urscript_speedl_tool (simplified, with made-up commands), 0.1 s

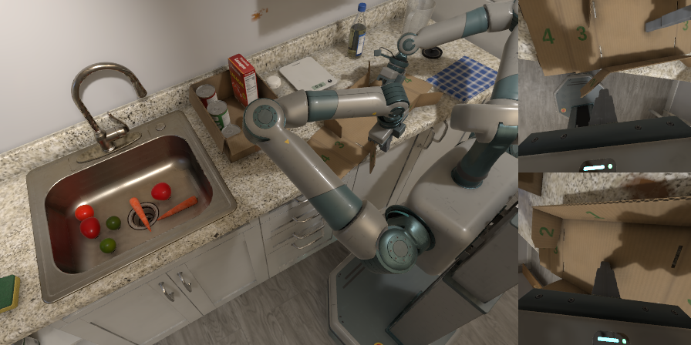R 363 948 959, -37 86 -36, 61 52 60, 0. L 337 869 711, 18 97 19, 68 -26 68, 0. Base. Camera 1113, -7 81 59, 100 8 0

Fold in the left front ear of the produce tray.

right: speedl(in_tool([0.001, 0.005, 0.000, 0.00, 0.00, 0.00]), a=5)
right: rq_move(255)
left: speedl(in_tool([0.141, -0.139, 0.010, 0.00, 0.00, 0.00]), a=5)
left: rq_move(254)
set_base([0.000, 0.000, 0.00])
